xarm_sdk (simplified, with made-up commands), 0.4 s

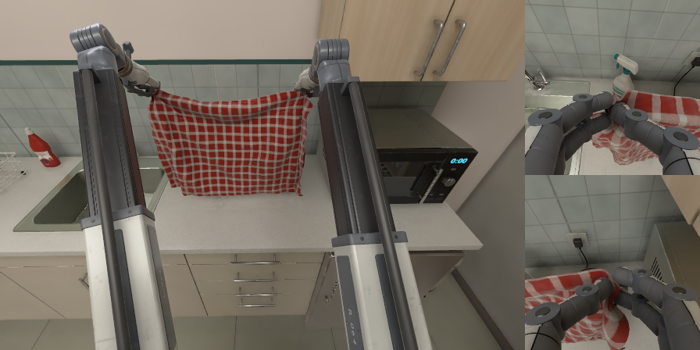R 816 -10 496, 79 13 -61, 16 -99 0, 0, tips 0 -8 144, 12 8 146, -12 6 145. L 726 495 501, 73 13 -67, 17 -99 0, 0, tips 0 7 144, 12 -8 145, -12 -8 146. Camera 46 15 763, 76 13 -63, 16 -99 0
right.set_servo_cartesian([816.5, -9.9, 496.0, 180.0, -52.8, 9.5])
right.set_gripper_position(0)
right.move_thumb(0.0, -8.2, 143.9)
right.move_index(11.5, 7.9, 145.7)
right.move_middle(-11.5, 6.3, 145.2)
left.set_servo_cartesian([725.5, 495.3, 501.3, 179.8, -47.9, 10.0])
left.set_gripper_position(0)
left.move_thumb(0.0, 7.2, 143.8)
left.move_index(11.5, -7.5, 145.3)
left.move_middle(-11.5, -8.3, 145.8)

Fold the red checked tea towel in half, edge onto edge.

right.set_servo_cartesian([805.8, -15.6, 441.7, 179.9, -46.4, 9.5])
right.move_thumb(0.0, -6.0, 142.8)
right.move_index(11.5, 5.4, 145.0)
right.move_middle(-11.5, 4.7, 144.5)
left.set_servo_cartesian([714.5, 498.5, 446.3, 179.8, -43.8, 10.0])
left.set_gripper_position(3)
left.move_thumb(0.0, 4.3, 142.7)
left.move_index(11.5, -6.3, 144.8)
left.move_middle(-11.5, -6.2, 145.0)
